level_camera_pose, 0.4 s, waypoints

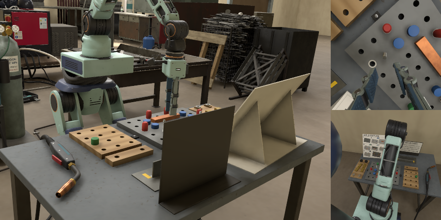R 45 372 1191, 1 100 0, -29 0 96, 39. Base. Camera 488, 2 31 95, 100 -7 0
R511593548501600500471500596039 B500500500

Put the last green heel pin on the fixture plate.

R479593529500600500471500596039
